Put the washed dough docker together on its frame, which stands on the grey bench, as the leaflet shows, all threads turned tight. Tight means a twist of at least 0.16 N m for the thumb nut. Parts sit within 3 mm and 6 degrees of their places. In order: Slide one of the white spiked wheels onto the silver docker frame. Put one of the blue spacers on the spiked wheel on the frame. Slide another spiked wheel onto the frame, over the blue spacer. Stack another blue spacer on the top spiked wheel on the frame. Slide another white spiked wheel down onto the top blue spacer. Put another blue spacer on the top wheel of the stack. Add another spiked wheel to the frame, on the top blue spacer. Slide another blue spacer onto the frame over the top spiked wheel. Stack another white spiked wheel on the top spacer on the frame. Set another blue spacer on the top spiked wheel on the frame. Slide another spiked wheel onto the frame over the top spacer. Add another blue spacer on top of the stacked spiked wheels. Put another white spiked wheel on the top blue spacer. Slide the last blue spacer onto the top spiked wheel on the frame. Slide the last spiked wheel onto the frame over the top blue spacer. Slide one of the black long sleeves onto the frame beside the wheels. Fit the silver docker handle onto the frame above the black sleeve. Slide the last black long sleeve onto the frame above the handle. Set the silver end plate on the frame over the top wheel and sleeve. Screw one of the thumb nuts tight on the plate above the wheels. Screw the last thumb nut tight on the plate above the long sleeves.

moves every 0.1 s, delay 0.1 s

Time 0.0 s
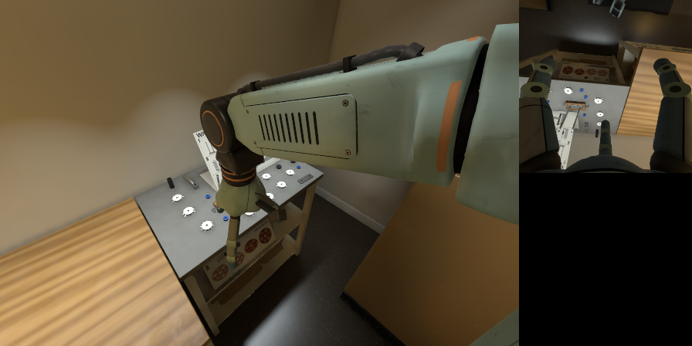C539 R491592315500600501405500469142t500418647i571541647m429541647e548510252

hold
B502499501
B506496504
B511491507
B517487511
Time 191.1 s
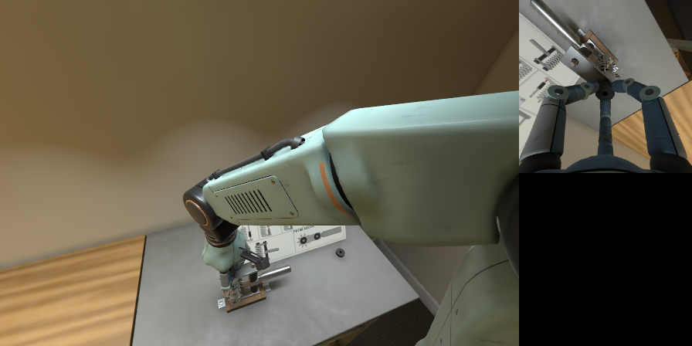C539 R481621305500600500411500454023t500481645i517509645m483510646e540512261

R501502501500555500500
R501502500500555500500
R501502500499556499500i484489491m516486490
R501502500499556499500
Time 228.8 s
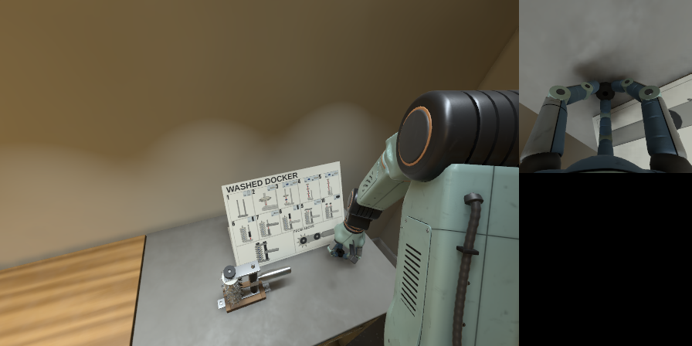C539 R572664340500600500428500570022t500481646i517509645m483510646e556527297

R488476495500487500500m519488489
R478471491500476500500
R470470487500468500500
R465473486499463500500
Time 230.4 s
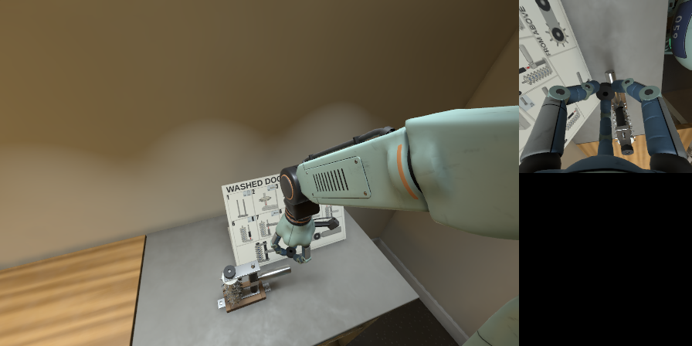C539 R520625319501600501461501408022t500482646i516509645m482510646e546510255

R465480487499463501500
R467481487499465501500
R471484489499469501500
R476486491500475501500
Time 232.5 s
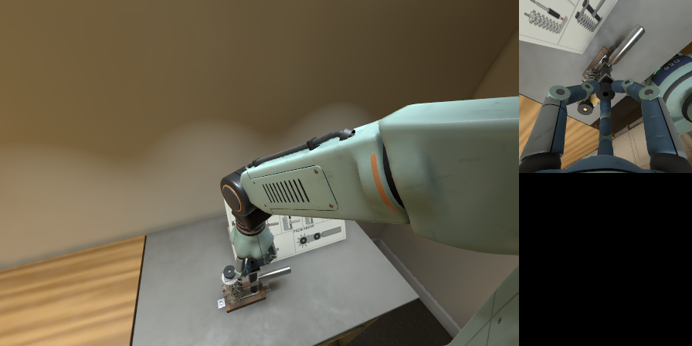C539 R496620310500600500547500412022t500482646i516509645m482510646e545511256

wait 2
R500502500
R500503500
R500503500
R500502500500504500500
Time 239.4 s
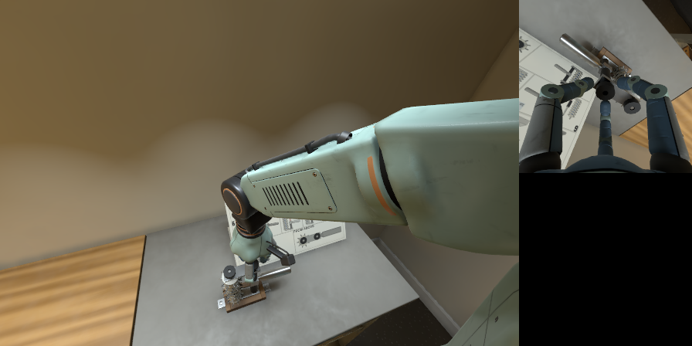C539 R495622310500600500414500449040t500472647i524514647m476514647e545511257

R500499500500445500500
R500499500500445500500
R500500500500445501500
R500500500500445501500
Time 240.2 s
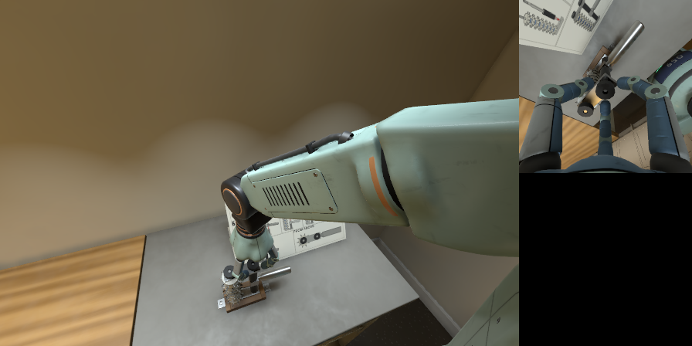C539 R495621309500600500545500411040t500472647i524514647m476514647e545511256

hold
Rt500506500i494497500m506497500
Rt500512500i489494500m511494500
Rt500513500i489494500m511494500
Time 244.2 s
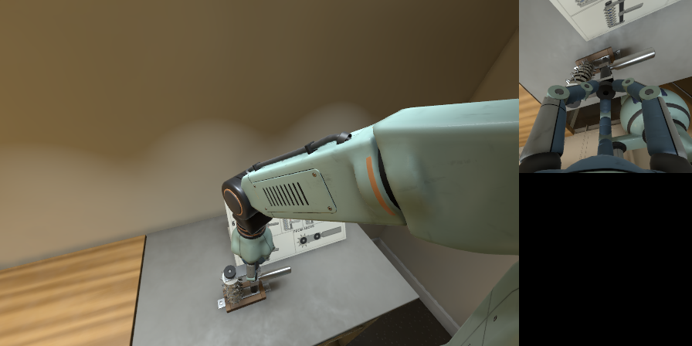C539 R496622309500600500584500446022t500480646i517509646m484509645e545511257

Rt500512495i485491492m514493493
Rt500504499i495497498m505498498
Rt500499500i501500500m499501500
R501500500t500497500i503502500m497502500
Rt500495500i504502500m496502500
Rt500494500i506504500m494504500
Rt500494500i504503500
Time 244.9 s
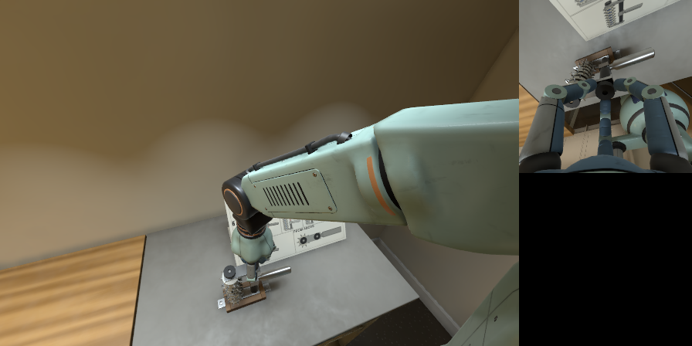C539 R496622309500600500585500447033t500475646i522512646m479512646e545511257

Rt500497500
R500500500500496500500
R500500500500477500500
R500500500500457500500
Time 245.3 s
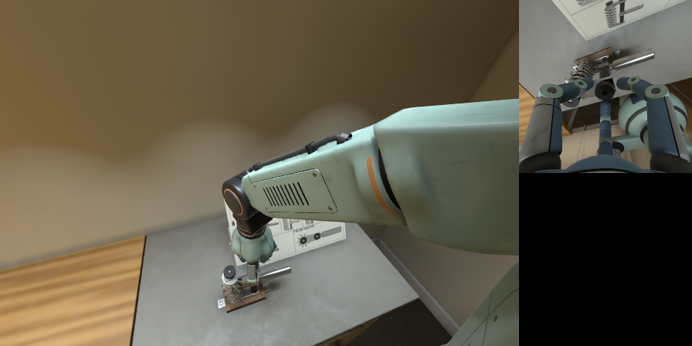C539 R496622309500600500588500452040t500471646i524514646m476514646e545511257

R500500500500447500500
R500499500500445501500
R500499500500445501500
R500500500500445500500
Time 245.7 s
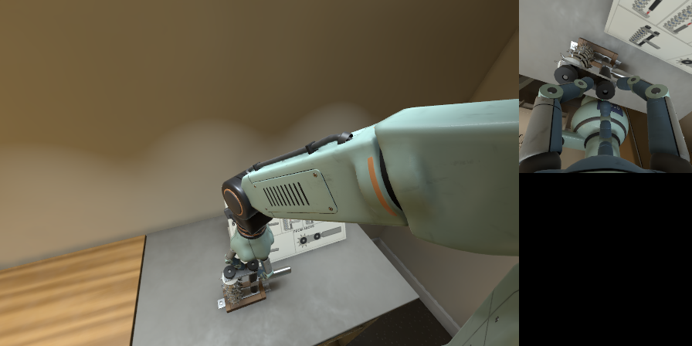C539 R496622309500600500596500528040t500472646i524514646m476514646e545511257

R500500500500445500500
R500500500500445500500
R500500500500445500500
R500500500499445500500
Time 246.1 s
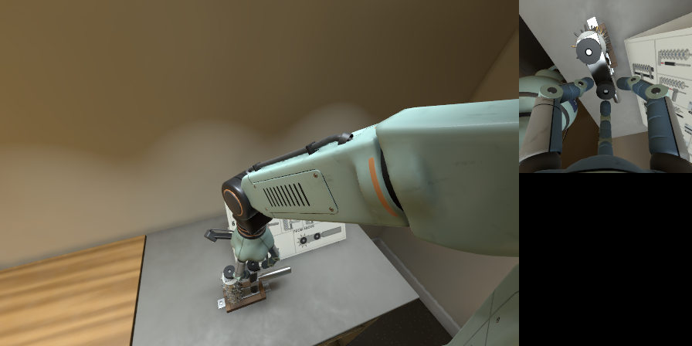C539 R496622309500600501536499593040t500472646i524514646m476514646e545511256

R500500500499445500500
R500500500500444501500
R500500500500445501500
R500500500500445500500
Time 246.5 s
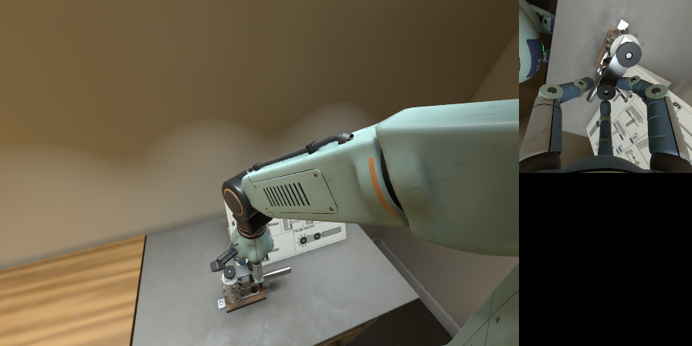C539 R496622309500600500456500590040t500472646i524514646m476514646e545511256

R500500500500445500500
R500500500500444500500
R500500500500445500500
R500500500500445500500
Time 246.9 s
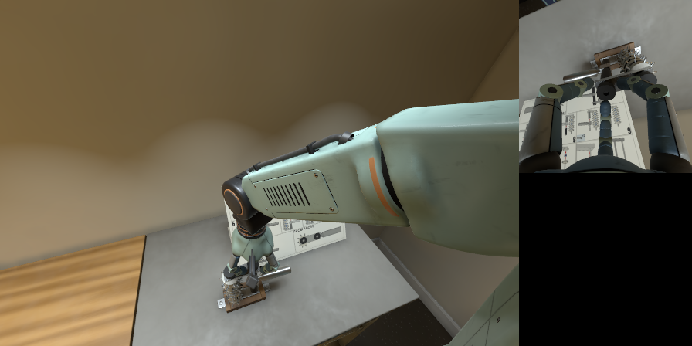C539 R496622309500600500404500528040t500472646i524514646m476514646e545511256

R500500500500445500500
R500500500500445500500
R500500500500445500500
R500500500500445500500
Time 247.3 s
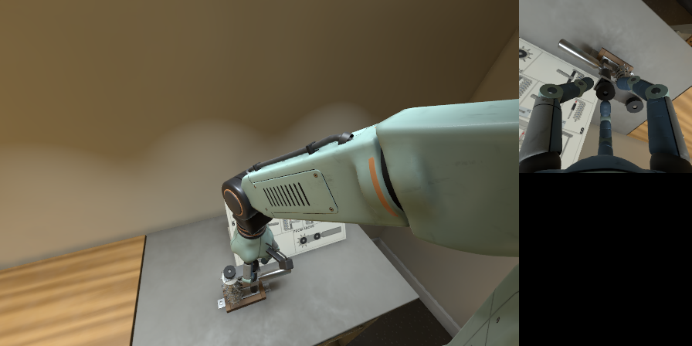C539 R496622309500600500409500458040t500472646i524514646m476514646e545511256

R500500500500446500500
R500500500500445500500
R500500500500445500500
R500499500500444500500
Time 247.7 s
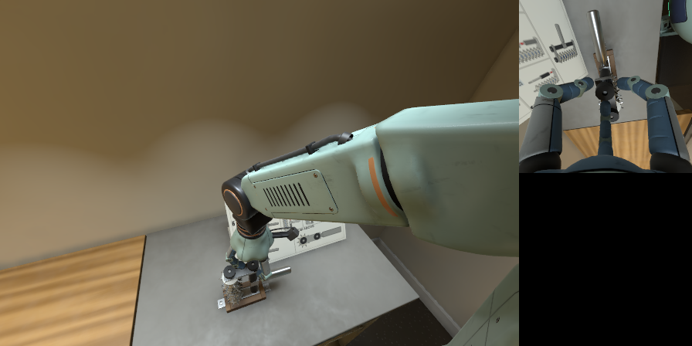C539 R496622309500600500468500405040t500472646i524514646m476514646e545511256

R500499500499445500500
R500500500499449500500
R500500500500467501500
R500500500
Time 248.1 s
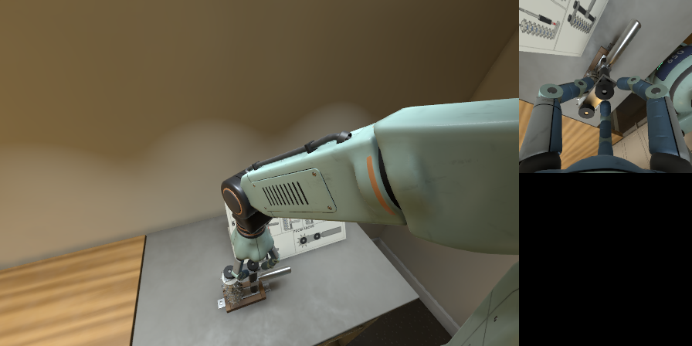C539 R496622309500600500543500410040t500472646i524514646m476514646e545511257

hold
R500500500500500500500
hold
Rt500506500i496498500m504498500
Rt500512500i490495500m509495500
Rt500512500i490495500
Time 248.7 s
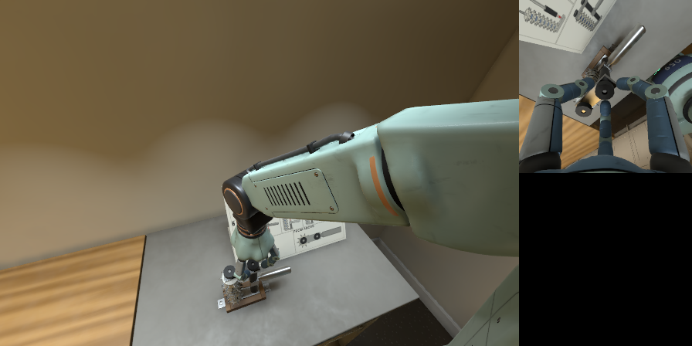C539 R496622309500600500547500412036t500475646i522513646m477513646e545511256

Rt500510500i490494500m509494500
Rt500502498i497498498m503498498
Rt500509494i489493493m511493493
Rt500515490i482489487m519488487
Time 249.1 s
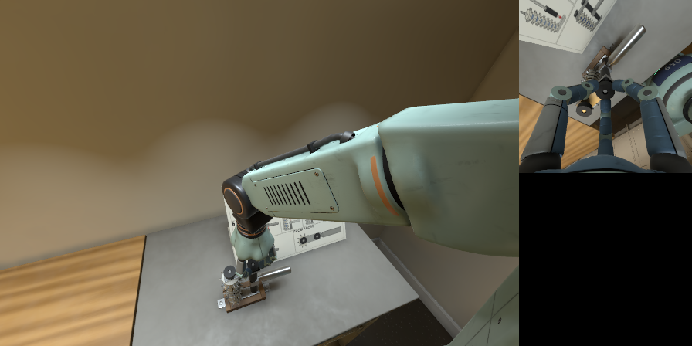C539 R496621309500600500547500412025t500480647i517510647m482511647e545511256

Rt500512494i488493492m513492492
R500500500500504500500t500511495i489493493m512492493
R500500500500523500500i489493494m511492494
R500500500500543499500
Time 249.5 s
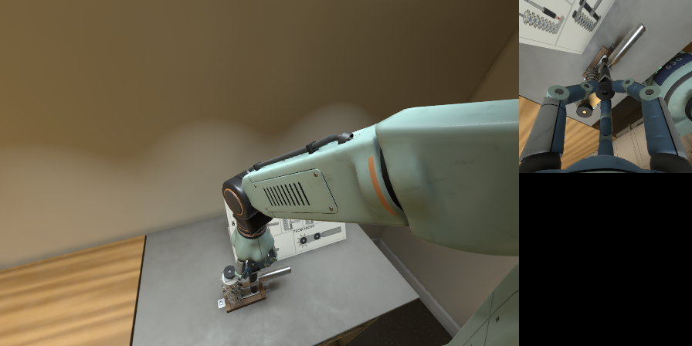C539 R496622309500600500541500409023t500480646i517510645m483511645e545511256

R500500500500553499500
R500500500500555500500t500513495i486492493m513490493
R501500500500555500500t500514493i484491491m515489491
R501500500500556500500t500516493i482490490m517488490
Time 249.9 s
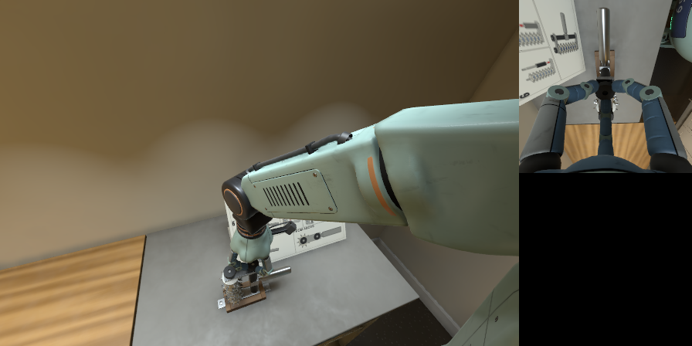C539 R496622309500600500466500406023t500481646i516510645m483511645e545511257

R500500500500556499500t500516492
R500500500500555499500i483489490
R500500500500555500500m517487490
R501500500500555500500
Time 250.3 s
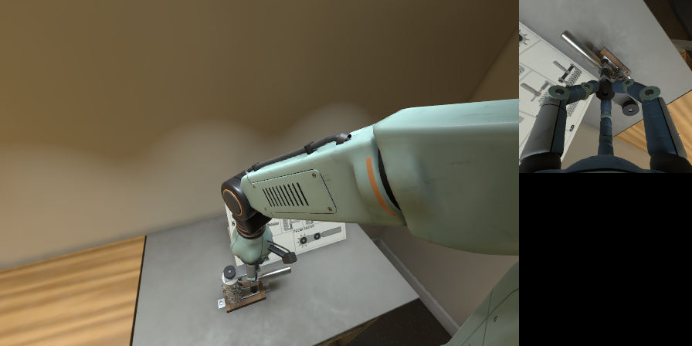C539 R496622309500600500408500462023t500481646i516510645m483511645e545511257

R501500500500555500500
R500500500500555500500
R500500500500555500500
R501500500500555500500
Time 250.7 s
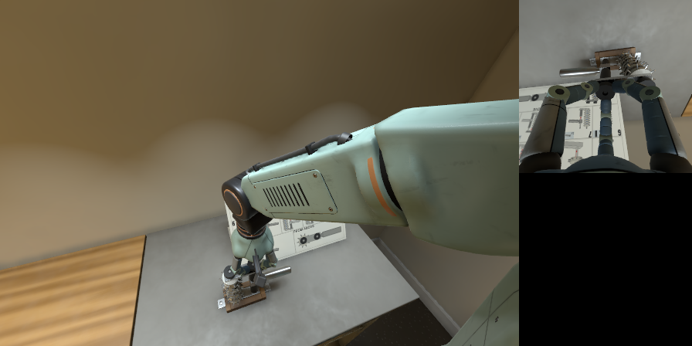C539 R496622309500600500409500542023t500481646i516510645m483511645e545511257

R501500500500555500500
R501500500500555500500
R500500500500555500500
R500500500500555500500
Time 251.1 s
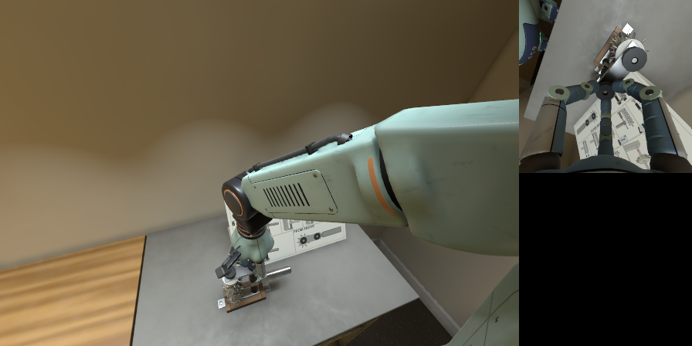C539 R496622310500600501469499595022t500481646i516510645m483511645e545511257

R500500499500556500500
R501500500500556500500m516486490
R501500500500556500500
R500500500500555500500
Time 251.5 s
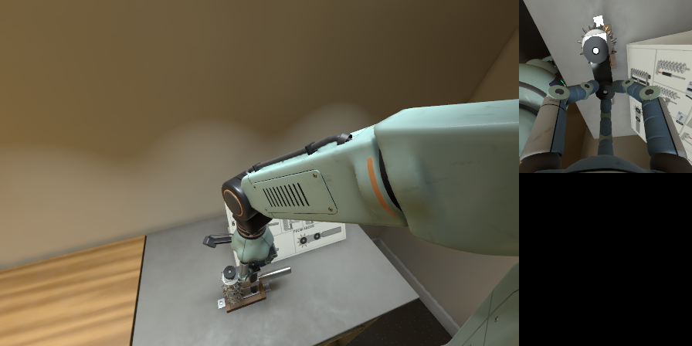C539 R496622310500600500548500588022t500481646i516510645m483510645e545511257

R500500500500555500500
R500500500500556500500
R500500500500556500500
R500500499500555499500
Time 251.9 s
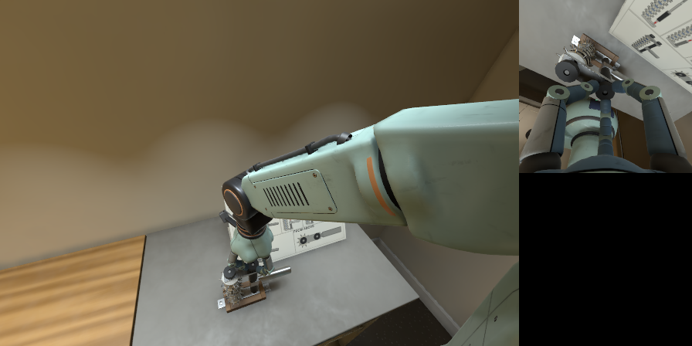C539 R496622310500600500597500524022t500481646i516510645m483510645e545511257

R500500499500555499500
R500500500500551500500
R500500500500533500500
hold
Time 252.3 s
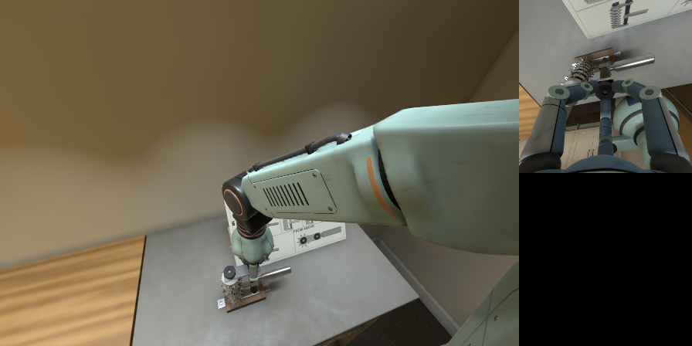C539 R496622309500600500587500451022t500481646i516510645m483510645e545511257

Rt500513494i487490492m513488492
R500500500500500500500t500511495i490492494m509489494
Rt500508497i492494496m507492496
Rt500503499i497498499m503497499
Rt500499500i501501500m500501500
Rt500498500i502502500m498502500
Rt500496500i504503500m496503500
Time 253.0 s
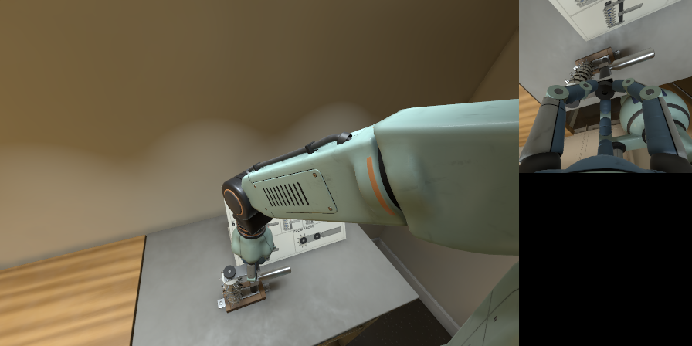C539 R496622309500600500585500447027t500478646i518510646m482511646e545511257

Rt500494500i505504500m494503500
Ri505503501
Rm497501501
R500500500500496500500
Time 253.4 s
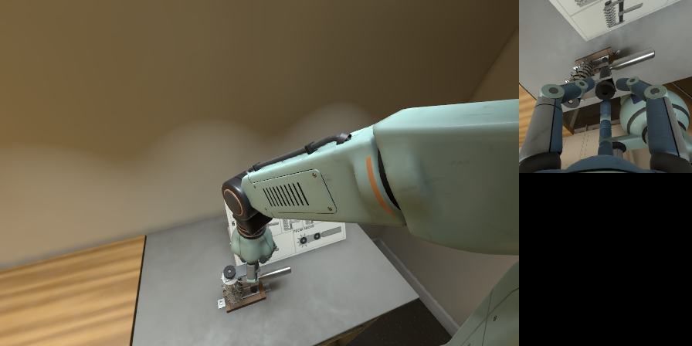C539 R496622309500600500585500447038t500473646i523514646m477514646e545511257

R500500500500477500500
R500500500500457500500
R500500500500447500500
R500500500500445501500
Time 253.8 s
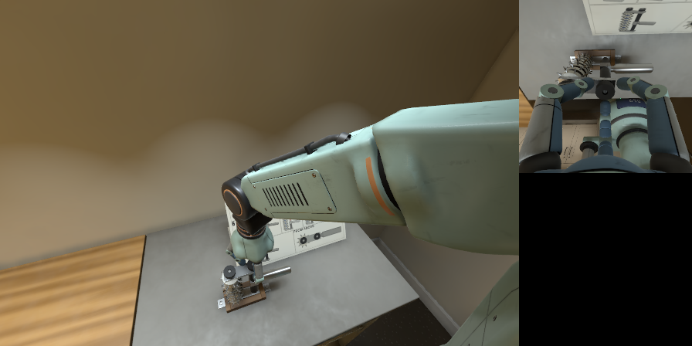C539 R496622309500600500599500487039t500472646i524514647m476514647e544511257

R500500500500444501500
R500500500500445500500
R500500500500445500500
R500500500500446500500
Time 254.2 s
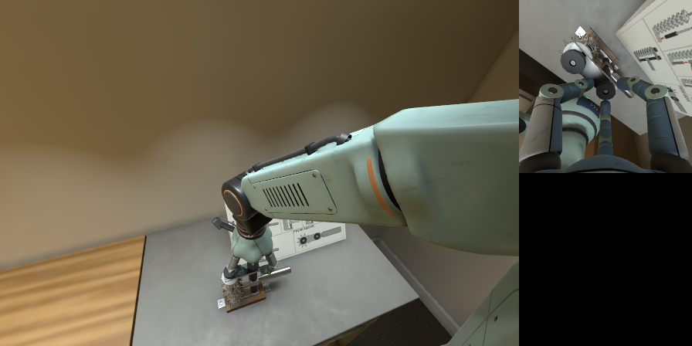C539 R496622309500600500570500571039t500472646i524514647m476514647e545511257

R500500500500445500500
R500500500500445500500
R500500500499445500500
R500500500499445500500
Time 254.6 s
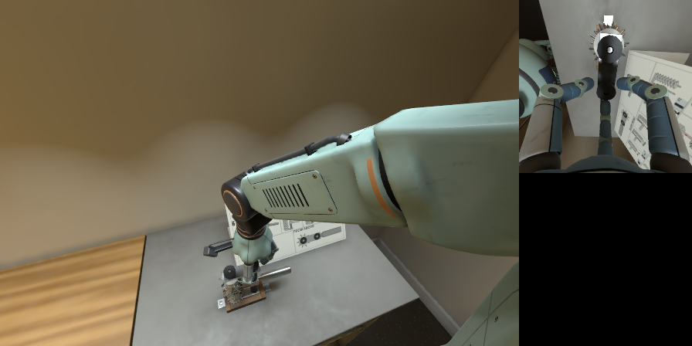C539 R496622309500600500506500600039t500472646i524514647m476514647e545511257

R500500500500445501500
R500500500500446501500
R500500500500445500500
R500500500500445500500
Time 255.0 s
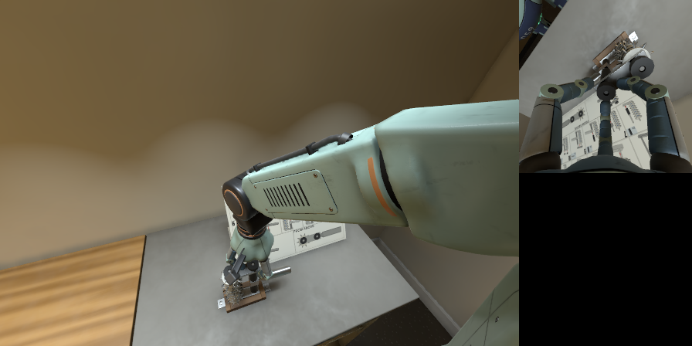C539 R496622309500600500431500572039t500472646i524514647m476514647e545511257

R500500500500445500500
R500499500500445500500
R500499500500445500500
R500500500500445500500
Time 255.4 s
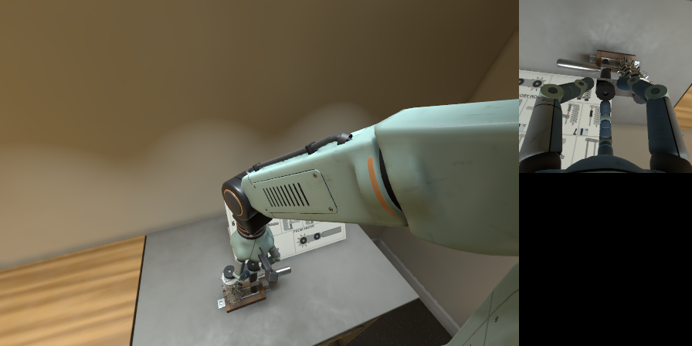C539 R496622309500600500400500498039t500472646i524514647m476514647e545511257

R500500500500444500500
R500500500500445500500
R500500500500445500500
R500500500500445500500
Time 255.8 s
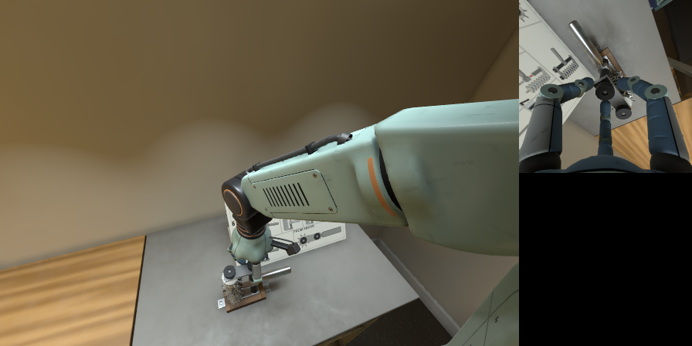C539 R496622309500600500433500425039t500472646i524514647m476514647e545511257

R500500500500445500500
R500500500500445500500
R500500500500445501500
R500500500499449501500
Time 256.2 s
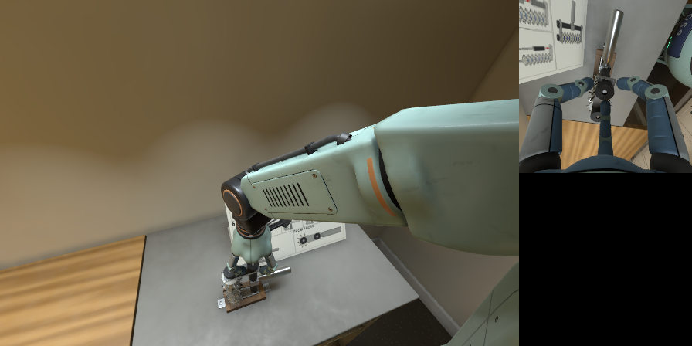C539 R496622309500600500509500400039t500472646i524514647m476514647e545511257

R500500500500468500500
R500500500500489500500
R500500500500498500500
hold
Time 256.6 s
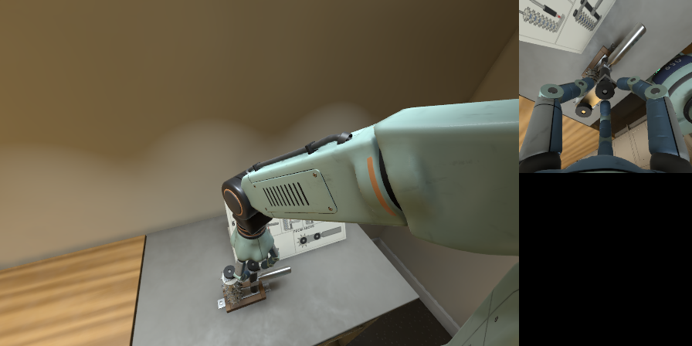C539 R496622309500600500547500412039t500472646i524514647m476514647e545511257

R500500500t500506500i495497500m505497500
Rt500512500i490494500m511494500
Rt500512500i490494500m511494500
Rt500504500i497498499m503499499
Rt500504497i494496496m506496496
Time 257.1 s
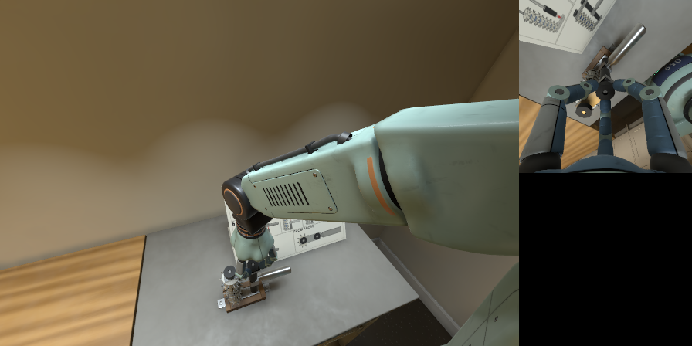C539 R496622309500600500547500412025t500480648i518511648m482510648e545511257

Rt500510494i486492491m514492491
R500500500500504500500t500515491i480488487m520488487
R500500500500523500500i481489488
R500500500500543500500i481490489
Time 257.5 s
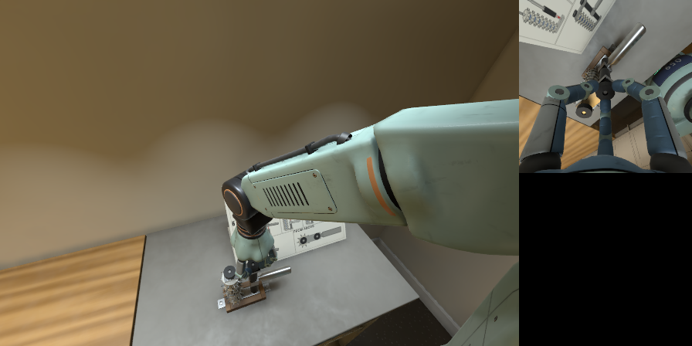C539 R496622309500600500545500411023t500480646i517509646m483510646e545511257

R500500500500553500500m518489489
R500500500500555499500i481492489
R501500500500555499500
R501500500500555500500
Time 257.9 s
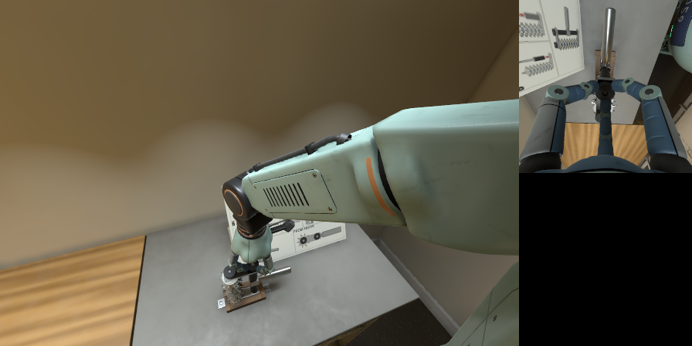C539 R496622309500600500475500403022t500481645i517509645m483510646e544511257

R500500500500555500500
R500500500500556500500
R500500500500555499500
R500499500500555499500i481491490m518488489
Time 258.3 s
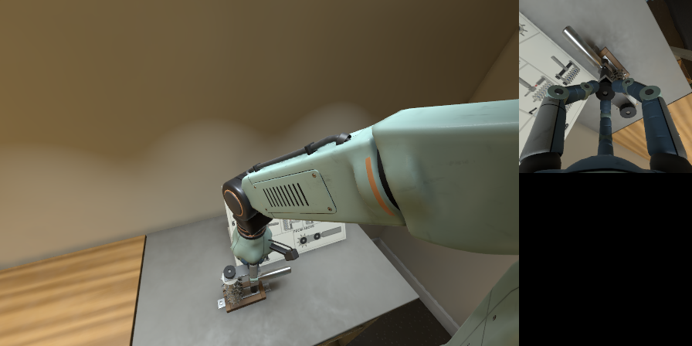C539 R496622309500600500412500453022t500481645i517509645m483510646e545511257

R501500500500555500500
R501500500500555500500
R501499500500556500500
R500500500500555500500
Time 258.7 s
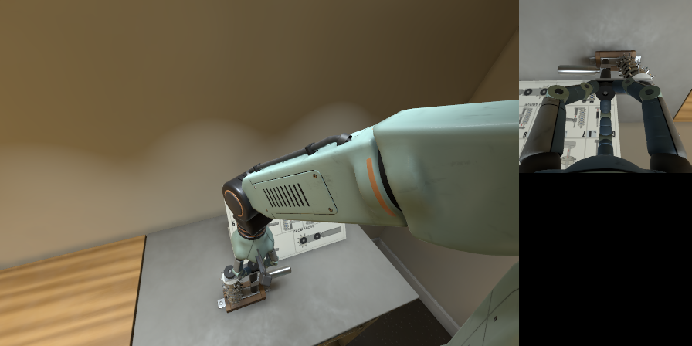C539 R496622309500600500405500532022t500481645i517509645m483510646e545511257

R500500500500555500500
R501500500500555500500
R501500500500555500500
R501500500499556500500
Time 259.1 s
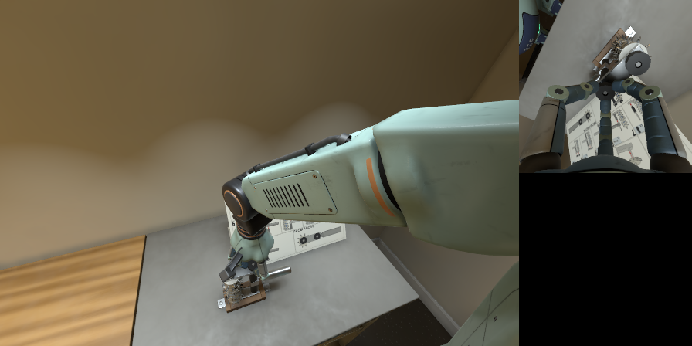C539 R496622309500600501459499591022t500481645i517509645m483510646e545511257

R500500500499555500500
R500500500500555499500i480492490m518487489
R500500500500555499500
R501500500500555500500
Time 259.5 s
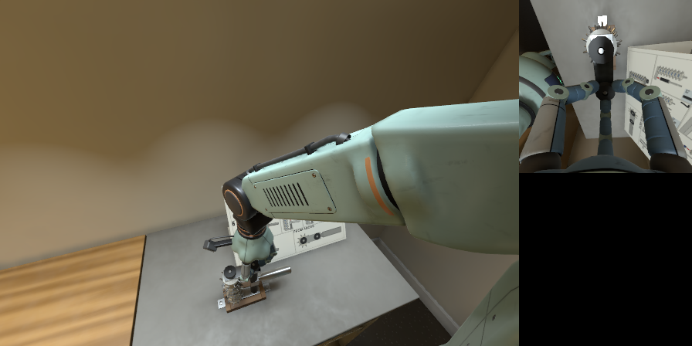C539 R496623309500600500549500587023t500481645i517509645m483510646e544511257

R501500500500555500500
R501500499500555500500
R500500499500555500500
R500500500500555499500
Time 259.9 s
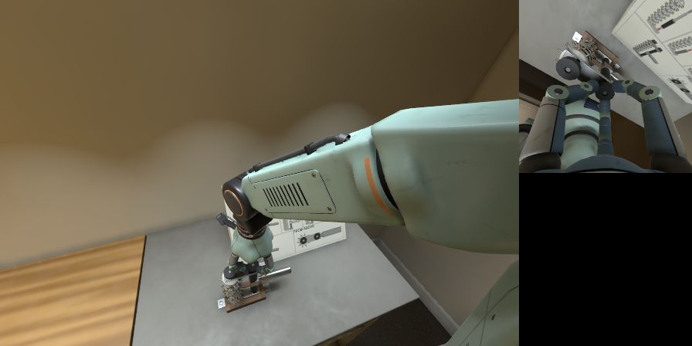C539 R496623309500600500597500524022t500480645i516509645m483509646e545511257

R500500500500555499500
R500500500500552500500
R500500500500532500500
R500499500500512500500
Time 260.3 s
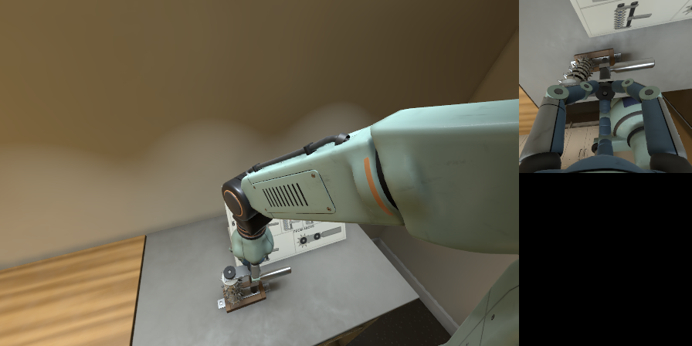C539 R496623309500600500590500456022t500480645i516509645m482509646e544511257

hold
hold
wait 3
R500499499
hold
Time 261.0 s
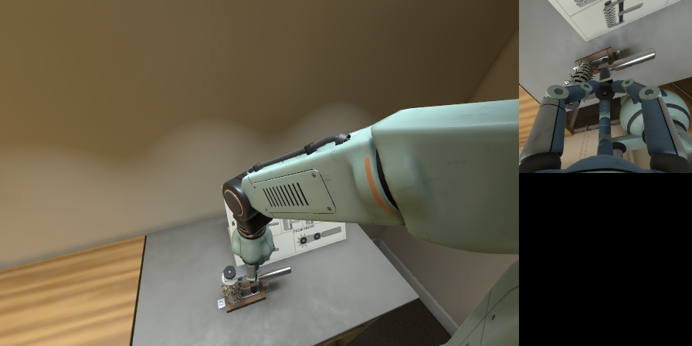C539 R496623309500600500585500447023t500480645i516510645m482509646e544511257

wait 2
Rt500507497i491496496m510494495
Rt500499500i499500500m501500500
Rt500498500i502501500m498501500
Rt500496500i503502500m497502500
Rt500496500i503502500m496502500
hold
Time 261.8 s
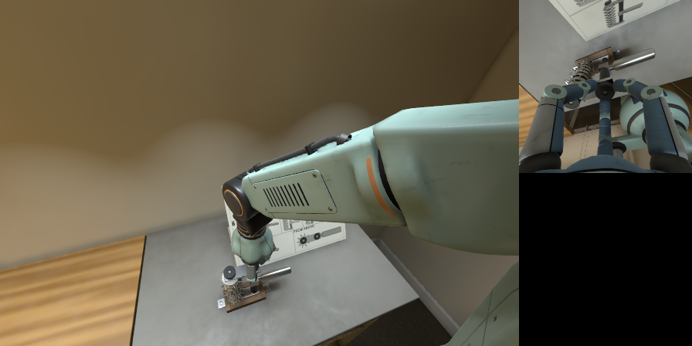C539 R496622309500600500585500447029t500477646i519511646m480510646e545511257

Ri503502500
Rt500499500i503502500m498502500
R500500500500488500500t500498500
R500500500500466500500t500498501i502501501
